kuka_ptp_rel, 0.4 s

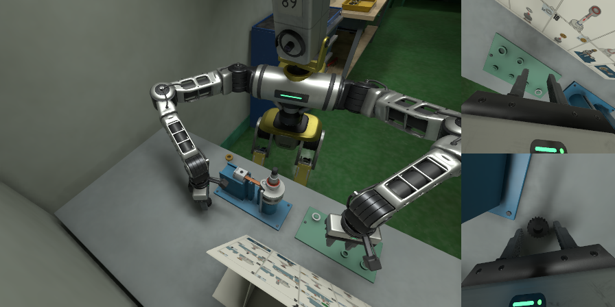R joints 95 45 -113 100 -90 70 -59, 449 -213 28, 0 0 -100, 92 39 0, 60. L joints 111 43 -117 90 -74 78 51, 490 241 132, 0 0 -100, 16 -99 0, 39. Torso joints 348. Base. Camera 786 74 764, -60 -29 -75, -38 92 -5

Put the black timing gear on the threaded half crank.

R: PTP_REL {A1 -1.21, A2 -0.36, A3 -0.30, A4 -0.58, A5 -0.86, A6 -1.03, A7 0.11}
